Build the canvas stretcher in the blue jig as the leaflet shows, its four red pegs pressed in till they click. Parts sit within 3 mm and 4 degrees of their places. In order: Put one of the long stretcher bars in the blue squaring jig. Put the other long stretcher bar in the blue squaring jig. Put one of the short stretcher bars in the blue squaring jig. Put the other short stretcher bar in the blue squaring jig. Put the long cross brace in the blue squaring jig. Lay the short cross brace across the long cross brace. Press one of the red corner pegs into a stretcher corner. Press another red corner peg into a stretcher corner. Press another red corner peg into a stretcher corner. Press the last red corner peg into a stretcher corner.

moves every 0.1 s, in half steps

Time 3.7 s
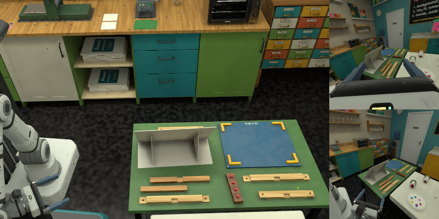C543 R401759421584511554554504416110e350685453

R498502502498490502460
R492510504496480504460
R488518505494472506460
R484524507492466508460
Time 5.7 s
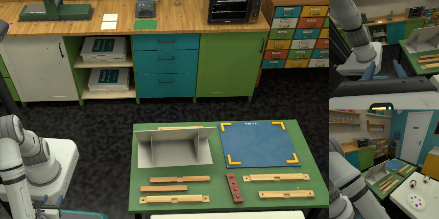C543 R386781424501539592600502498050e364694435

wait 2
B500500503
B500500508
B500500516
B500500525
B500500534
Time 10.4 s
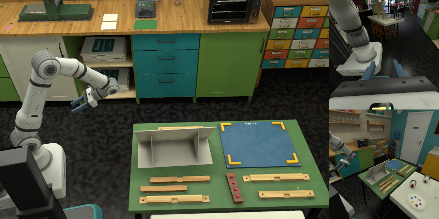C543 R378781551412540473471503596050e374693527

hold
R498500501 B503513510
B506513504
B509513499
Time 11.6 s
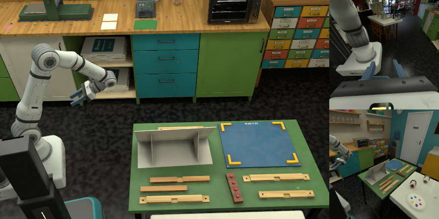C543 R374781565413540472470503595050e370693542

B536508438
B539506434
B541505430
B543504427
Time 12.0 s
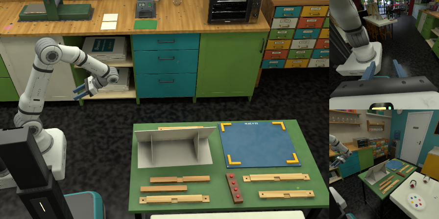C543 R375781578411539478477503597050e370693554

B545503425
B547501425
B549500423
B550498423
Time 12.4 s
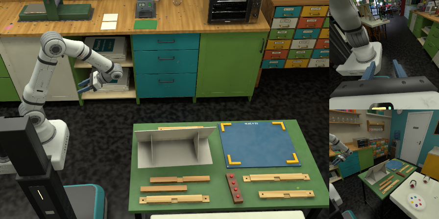C543 R380781591409539487487503599050e372693568

B552497423
B553496423
B555494425
B556494426
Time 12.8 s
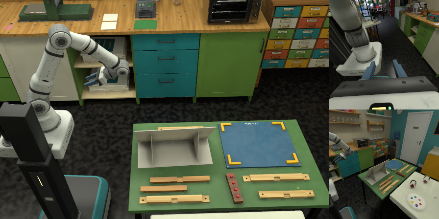C543 R387781606408539499500503600050e377693584

R500500498 B557492427
B559491431
B559491436
B560490439
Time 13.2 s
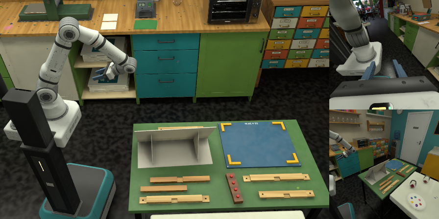C543 R398781620409539513515503599050e384693600

B560489441
B562489445
B562490451
B562490455
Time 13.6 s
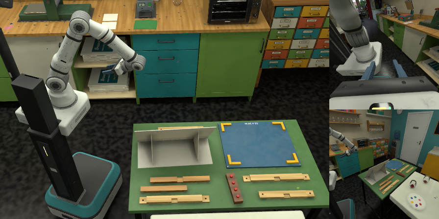C543 R410781632412539526529503596050e395694616

B561490456
B561489456
B561489457
B563488458
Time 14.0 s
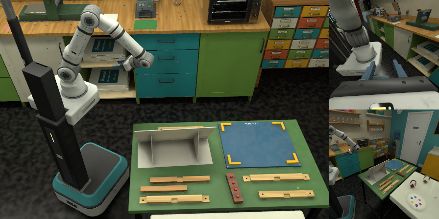C543 R425781646417540539543503590050e406693632

B563489459
R501500502 B562489459
B561489459
B560488458
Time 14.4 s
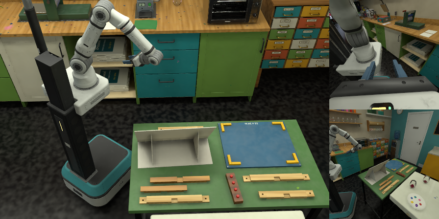C543 R441781658422540549554503584050e420693646

B560488458
B558488459
B556488462
B555488464
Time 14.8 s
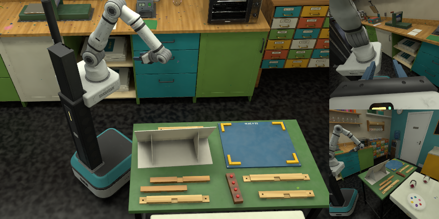C543 R456781667429540558564503577050e434693657

B553487463
B552487464
B549487466
B547487469
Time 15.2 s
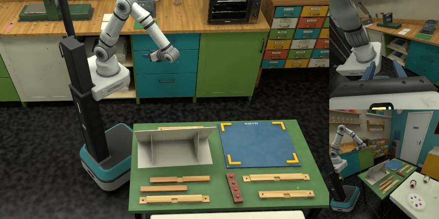C543 R470781672435539564571503570050e448693665

B544487471
B541487474
R500500500 B539487476
B536487478
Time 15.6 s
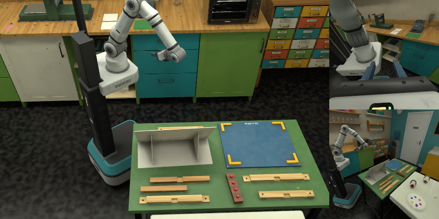C543 R483781676441539570577503563050e460693671

B534487482
R499500502 B530487484
B527487486
B524486489
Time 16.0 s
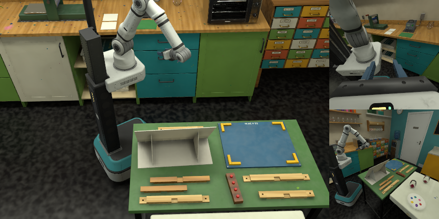C543 R494781679447539575582503557050e470693675

B522486493
B518486496
B515486499
B512486502
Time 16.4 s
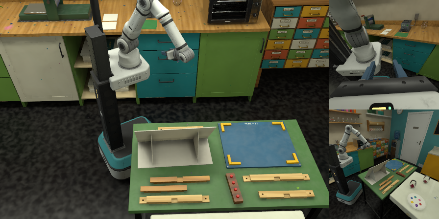C543 R500781679451539577585503553050e476693677

B509486505
B505486507
B501486506
B500486505
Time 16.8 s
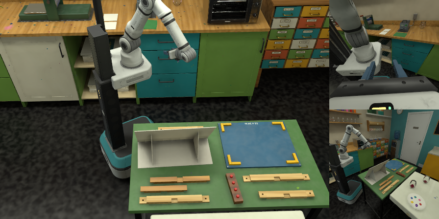C543 R503781681451539578585503552050e479693678

B502486500
B505486493
B508486484
B511486477
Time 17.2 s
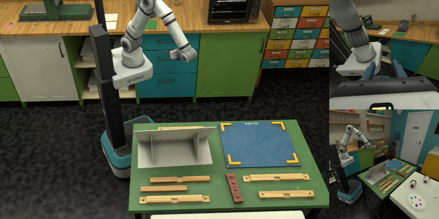C543 R505781680452539578586503551050e481693678

R499500497 B516486471
B520486466
B524486461
B526487455
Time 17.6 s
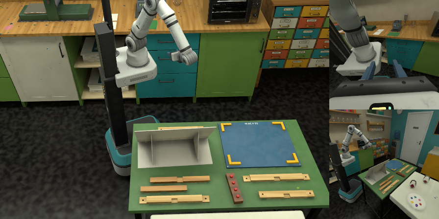C543 R510781675461539583591503541050e486694676

B530486447
B533485438
B535486434
B537486428
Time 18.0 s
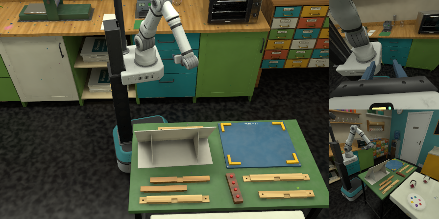C543 R518781668474539588596503527050e494694673

B542484423
R505502495 B543484418
B542487418
B545484416
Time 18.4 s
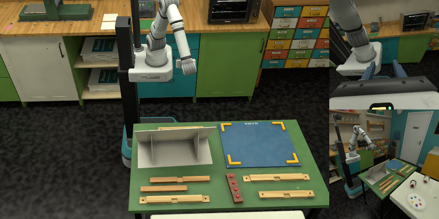C543 R525781657495539592600503505050e503694667

B550480416
B549485417
B548487415
B553482414
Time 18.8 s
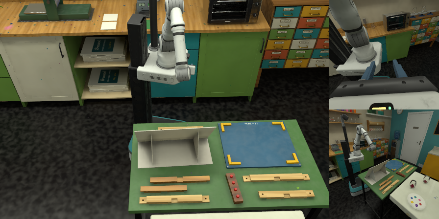C543 R530781643515539591598503483050e512694657

B554480411
B550487416
B551485414
B555479420
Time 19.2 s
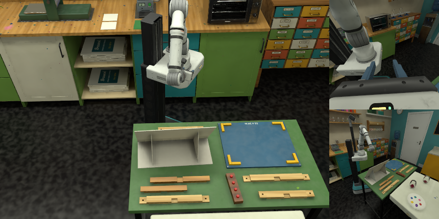C543 R532780629538540584591502458050e518693645

B554482417
B552486417
B554481418
B552479420
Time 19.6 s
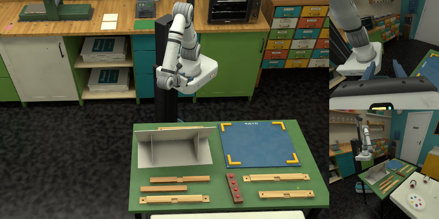C543 R531780611559540569575502434050e521693631

B548484423
B546484422
B547479433
B542480435
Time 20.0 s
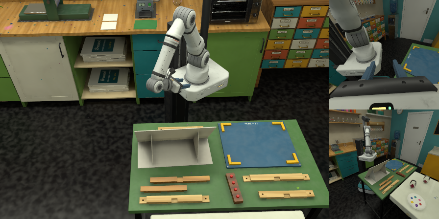C543 R526780596574540554559502419050e521693619

B538485441
B536481446
B533479452
R493506483 B528481455
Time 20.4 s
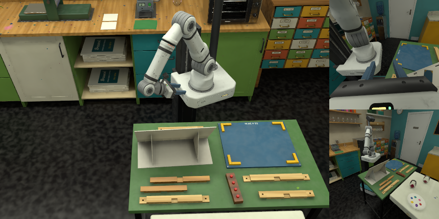C543 R520781585582539541544503410050e521693610

B524482458
B522478469
B518478474
B512480479
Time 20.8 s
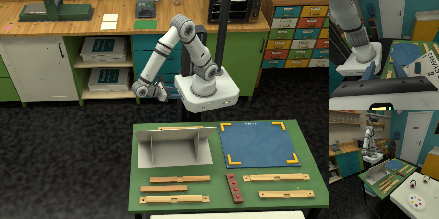C543 R516781579587539531533503406050e519694604

B509479487
B505477497
B501477503
hold
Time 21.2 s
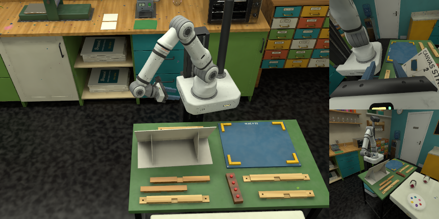C543 R514781577588539528529503404050e519694601

hold
R500500500
hold
hold
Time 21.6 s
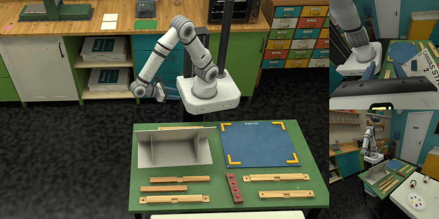C543 R515781577588539528529503404050e519694601

hold
hold
hold
hold
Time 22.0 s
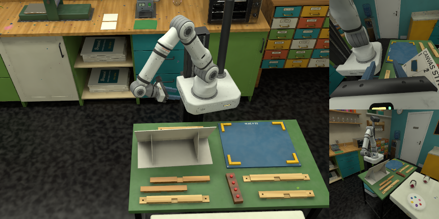C543 R515781577588539528529503404050e519693601

R500500500499496502500 B500500500
R501500498499490502500
R501498488499480504500
R499496489496472507500
